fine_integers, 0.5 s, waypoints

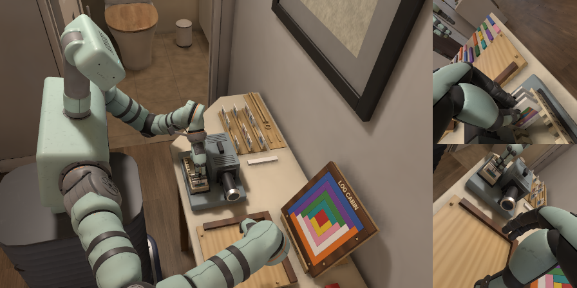R 443 -350 172, 0 0 -100, 18 98 0, 68, tips 13 -1 104, 18 80 105, 4 79 105. L 391 -27 97, 0 -7 -100, -5 100 -7, 0, tips 13 -32 105, 18 -43 106, 3 -44 106. Base. Camera 206 -782 1013, 22 67 -71, 96 -26 5
44254,-35035,17190,-2789,-31291,-67,6811,1268,-99,10431,1781,7998,10547,369,7947,10541,39064,-2748,9702,-848,31387,-1044,0,1256,-3156,10453,1772,-4290,10573,334,-4437,10580,0,0,0

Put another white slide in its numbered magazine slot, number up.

44242,-35037,17194,-2789,-31293,-62,6853,1243,-185,10507,1788,8040,10550,367,7942,10546,39108,-2746,9951,-917,31394,-1033,795,1239,-2593,10478,1716,-4918,10589,332,-5056,10577,-4,-2,4
